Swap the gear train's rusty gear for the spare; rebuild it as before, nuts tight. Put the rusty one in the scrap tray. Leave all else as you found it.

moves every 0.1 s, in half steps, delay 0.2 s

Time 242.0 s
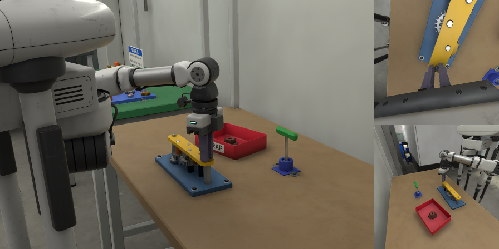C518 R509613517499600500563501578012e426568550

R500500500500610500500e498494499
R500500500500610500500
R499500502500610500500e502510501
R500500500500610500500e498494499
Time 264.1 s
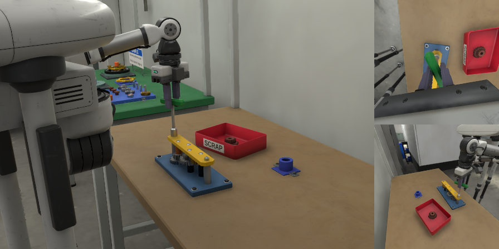C518 R485591570499600499573501569020e404552538

hold
hold
R502500501500486500500
R502500501500462500500
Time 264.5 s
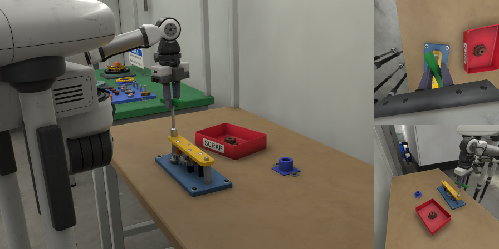C518 R485591570499600499575501566021e404553539

R502500501501468498500
hold
hold
hold
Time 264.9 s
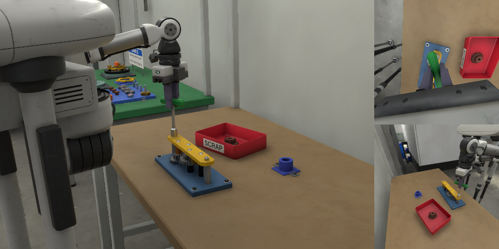C518 R485591570499600499561501579017e404551538

R502484501
R502468497
R509462482501494498500
R515464464500490500500
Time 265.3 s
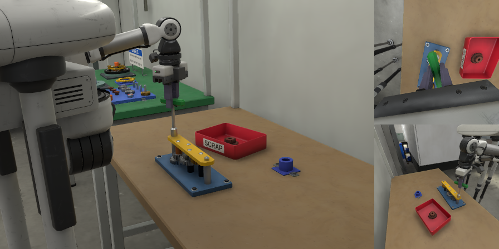C518 R485591570499600499562501579017e404551538

R525478438499484502500
R533492417499480502500
R538500408500476500500
R539500406500476500500
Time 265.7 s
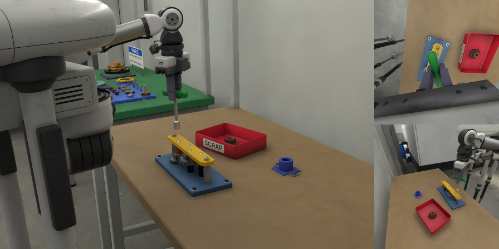C518 R489583563499600499556501583017e405546537

R539500406498476499500e527492508
R540500405498476499500e533498513
R539500406498476499500e537488508
R539500406500476500500e547492514
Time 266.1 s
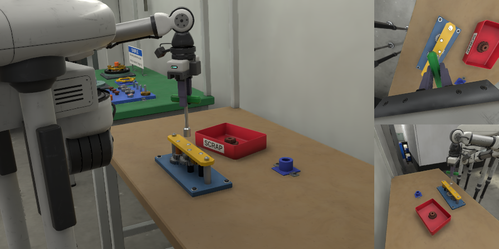C518 R497583543499600500541500591017e409541536

R537504412500478500500e549494515
R532510426498482499500e546502515
R521516453498488499500e535520520
R510520477498494499500e522526517
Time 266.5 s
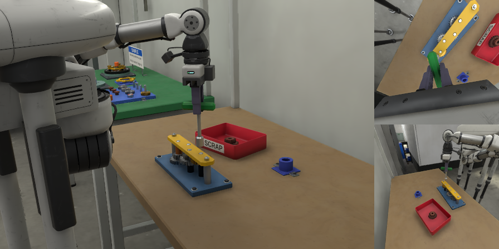C518 R505584524499600500525500597017e418540539

R503516492
hold
hold
hold
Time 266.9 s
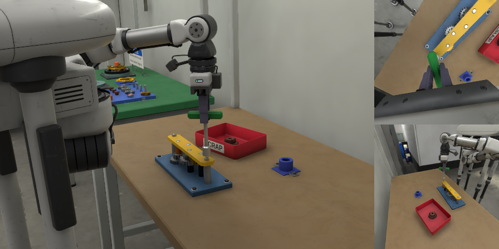C518 R509587517500600499519501598017e423543542

R499504504
R499510504
R500516503
R500516500
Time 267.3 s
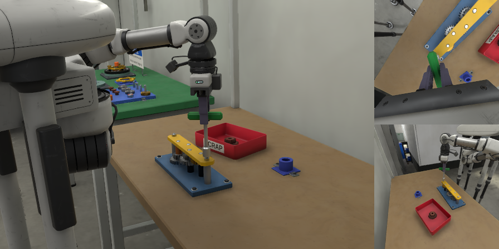C518 R508588517500600499519501598017e423543542

R500510500
R500502500499500502500
hold
hold
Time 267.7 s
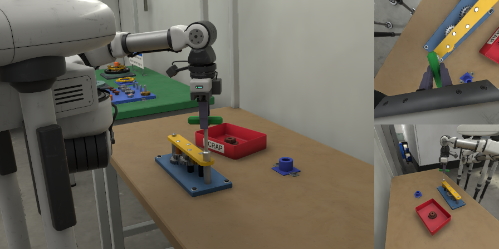C518 R508591518500600499519501598017e423545543

R500500500500528500500
R500500500500556500500
R500500500500566500500
R500500500500568500500
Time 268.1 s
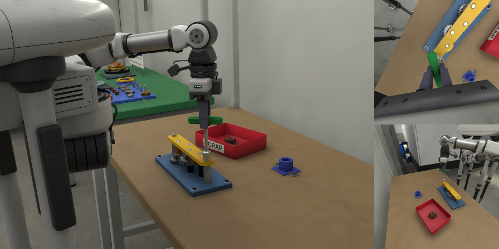C518 R509591518499600499532501595017e423546543

R500500500499568502500e505514506
R500500500499566502500e498496499
R498500499500566500500
R498500499500566500500e503508502
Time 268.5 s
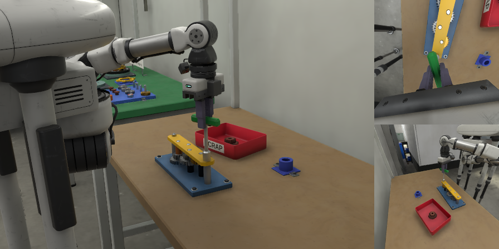C518 R509591518499600499571501571017e425551546

R498500499499566502500e501496498
R498500499499562502500
R498500499500548500500
R498500499500536500500
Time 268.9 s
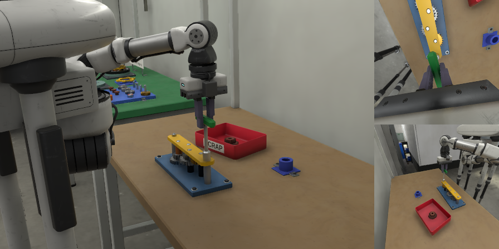C518 R509591518499600499593501536017e425551545

R498500499500530500500e504502501
R498500499500528500500e500492497
R498500499500528500500e496488495
R498500499500528500500
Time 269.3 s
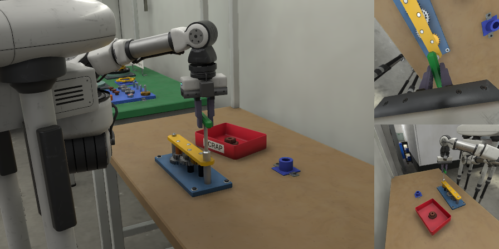C518 R509591518499600499598501518017e426552546

R498500499500528500500e503500500
R498500499500528500500
R498500499500526500500
R498500499500526500500
